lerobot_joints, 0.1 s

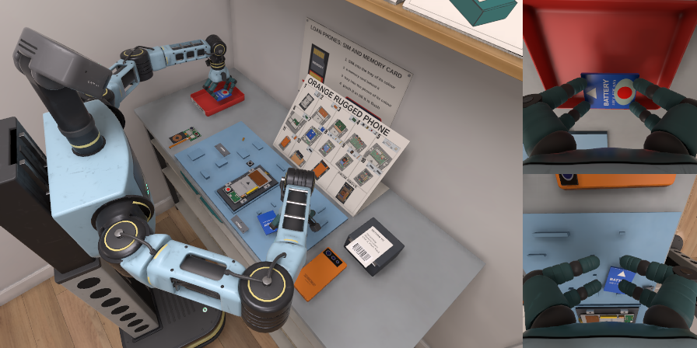R joints 95 53 -103 106 -90 80 41, 465 -215 73, 0 0 -100, -98 -20 0, 21, tips 19 -19 109, 19 19 109, -19 19 109, -19 -19 109. L joints 72 61 -73 59 -98 86 8, 524 507 49, 0 0 -100, 98 19 0, 55, tips 19 36 119, 19 -36 119, -19 -36 119, -19 36 119. Torso joints 649. Base. Camera 175 -588 900, 28 56 -78, 90 -44 1
{"right_j1.pos": 94.6, "right_j2.pos": 52.6, "right_j3.pos": -103.0, "right_j4.pos": 105.6, "right_j5.pos": -89.6, "right_j6.pos": 80.2, "right_j7.pos": 40.8, "right_grip.pos": 19, "right_thumb_x.pos": 18.6, "right_thumb_y.pos": -18.7, "right_thumb_z.pos": 108.8, "right_index_x.pos": 18.6, "right_index_y.pos": 18.9, "right_index_z.pos": 109.2, "right_middle_x.pos": -18.6, "right_middle_y.pos": 18.7, "right_middle_z.pos": 108.8, "right_ring_x.pos": -18.6, "right_ring_y.pos": -18.8, "right_ring_z.pos": 109.2, "left_j1.pos": 71.7, "left_j2.pos": 61.3, "left_j3.pos": -73.3, "left_j4.pos": 59.3, "left_j5.pos": -97.5, "left_j6.pos": 85.9, "left_j7.pos": 7.9, "left_grip.pos": 49, "left_thumb_x.pos": 18.5, "left_thumb_y.pos": 35.7, "left_thumb_z.pos": 118.6, "left_index_x.pos": 18.6, "left_index_y.pos": -35.6, "left_index_z.pos": 119.0, "left_middle_x.pos": -18.6, "left_middle_y.pos": -35.7, "left_middle_z.pos": 119.1, "left_ring_x.pos": -18.6, "left_ring_y.pos": 35.6, "left_ring_z.pos": 118.8, "t1.pos": 648.6, "forward.pos": 0.0, "left.pos": 0.0, "turn_left.pos": 0.0}

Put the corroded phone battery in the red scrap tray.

{"right_j1.pos": 94.6, "right_j2.pos": 52.6, "right_j3.pos": -103.0, "right_j4.pos": 105.6, "right_j5.pos": -89.6, "right_j6.pos": 80.2, "right_j7.pos": 40.8, "right_grip.pos": 20, "right_thumb_x.pos": 18.6, "right_thumb_y.pos": -18.8, "right_thumb_z.pos": 108.8, "right_index_x.pos": 18.6, "right_index_y.pos": 18.9, "right_index_z.pos": 109.1, "right_middle_x.pos": -18.6, "right_middle_y.pos": 18.6, "right_middle_z.pos": 108.9, "right_ring_x.pos": -18.6, "right_ring_y.pos": -18.8, "right_ring_z.pos": 109.1, "left_j1.pos": 71.5, "left_j2.pos": 61.2, "left_j3.pos": -73.5, "left_j4.pos": 59.4, "left_j5.pos": -97.8, "left_j6.pos": 85.4, "left_j7.pos": 8.4, "left_grip.pos": 36, "left_thumb_x.pos": 18.5, "left_thumb_y.pos": 29.1, "left_thumb_z.pos": 117.5, "left_index_x.pos": 18.6, "left_index_y.pos": -25.1, "left_index_z.pos": 117.2, "left_middle_x.pos": -18.6, "left_middle_y.pos": -25.1, "left_middle_z.pos": 117.2, "left_ring_x.pos": -18.6, "left_ring_y.pos": 25.4, "left_ring_z.pos": 116.8, "t1.pos": 648.6, "forward.pos": -0.2, "left.pos": 0.0, "turn_left.pos": 0.0}
